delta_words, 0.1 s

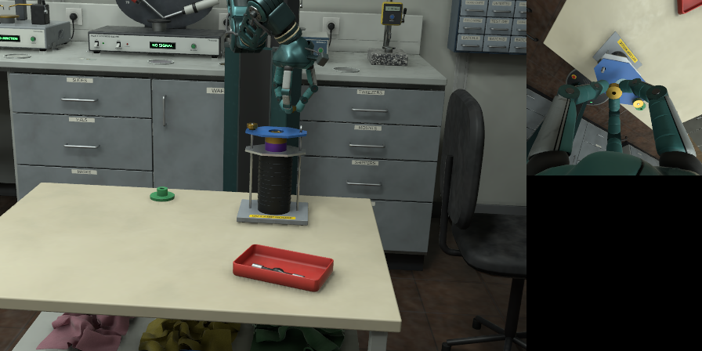R 75 325 1590, -1 100 0, -98 -1 -22, 19, tips 0 -18 152, 15 9 152, -15 9 152. Base. Camera 602, 1 30 95, 100 -3 0

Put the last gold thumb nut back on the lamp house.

R right 23 down 13 away 3 ccw 9 tipright 1 close 14t500512495i484492491m516490491 B500500500
